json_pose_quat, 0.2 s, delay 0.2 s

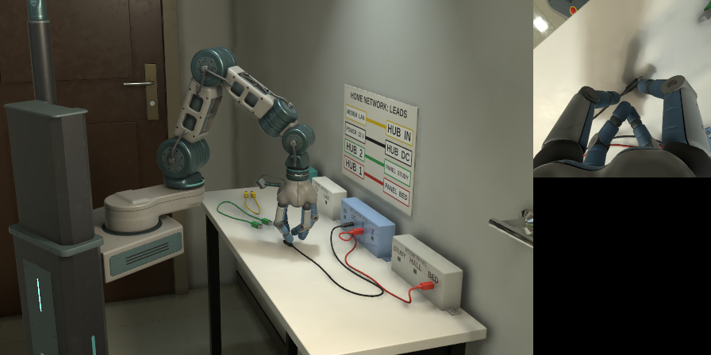R 334 -335 40, 1 4 -100, 95 -33 0, 17, tips 0 -18 157, 47 0 158, 0 18 157, 7 0 143. Base. Camera -942 -1349 666, 72 63 -28, 66 -75 0
{"arm": {"position": [0.334, -0.335, 0.040], "rotation": [0.011, -0.814, -0.581, -0.017], "gripper": 0.017, "thumb": [0.000, -0.018, 0.157], "index": [0.047, 0.000, 0.158], "middle": [0.000, 0.018, 0.157], "ring": [0.007, 0.000, 0.143]}, "base": [0.000, 0.000, 0.000]}

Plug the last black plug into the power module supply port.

{"arm": {"position": [0.332, -0.327, 0.024], "rotation": [0.011, -0.811, -0.584, -0.017], "index": [0.048, 0.000, 0.157], "ring": [0.007, 0.000, 0.142]}}
